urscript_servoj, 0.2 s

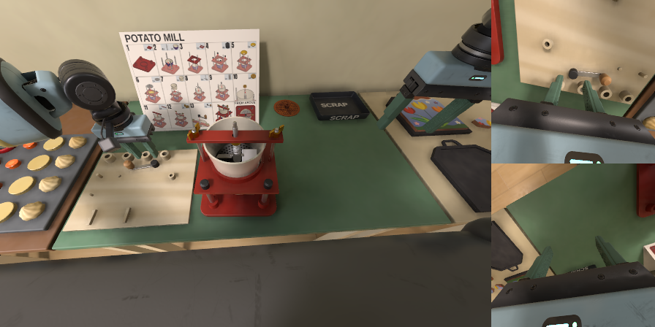R joints 139 69 -89 116 -74 105 -120, 420 -347 224, 0 -1 -100, 18 98 -1, 81. L joints 123 52 -98 106 92 -84 54, 499 265 73, 0 -1 -100, 0 100 -1, 38. Torso joints 384. Base. Head -4 56. Camera 193 -5 454, 55 -4 -83, -7 -100 0
servoj([2.4206, 1.2000, -1.5462, 2.0293, -1.2986, 1.8329, -2.0967]) # right
rq_move(67) # right
servoj([2.1461, 0.9124, -1.7102, 1.8533, 1.6049, -1.4735, 0.9371]) # left
rq_move(167) # left
set_torso([0.384])
set_base([0.000, 0.000, 0.0000])
set_head([-0.0655, 0.9839])

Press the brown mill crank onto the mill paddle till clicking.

servoj([2.0968, 0.9088, -1.7237, 1.8510, 1.5628, -1.4326, 0.9419]) # left
set_head([-0.0648, 0.9820])
